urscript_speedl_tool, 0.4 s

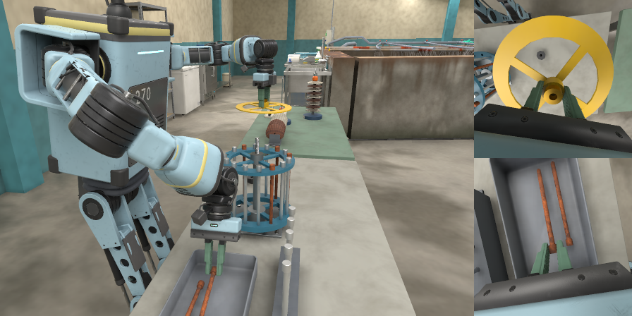R -60 507 638, -7 93 -35, -98 0 19, 15. L 105 246 1317, -1 100 1, 51 0 86, 37. Base. Camera 571, 0 34 94, 100 1 0

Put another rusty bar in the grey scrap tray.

speedl(in_tool([-0.032, 0.000, 0.093, -0.01, -0.39, 0.00]), a=5) # right
rq_move(230) # right
speedl(in_tool([0.000, 0.000, 0.000, 0.00, 0.00, 0.00]), a=5) # left
rq_move(191) # left
set_base([0.000, 0.000, 0.000])
